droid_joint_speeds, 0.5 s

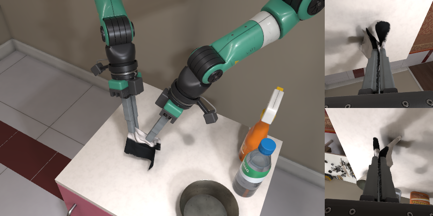R joints -46 -18 86 1 -42 -37, 171 -19 844, 30 33 -90, -95 18 -25, 3. L joints -37 -20 87 9 -43 -55, 174 35 843, 27 -34 -90, 96 10 26, 3. Torso joints 483. Base. Camera 586 215 1451, -62 -24 -74, -43 90 7

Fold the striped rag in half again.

[-0.16, 0.02, -0.10, -1.21, 0.28, 0.92, 0.95, -0.14, 0.01, -0.11, -1.11, 0.53, 0.86, 1.00, 0.000, 0.000, 0.000, 0.000]
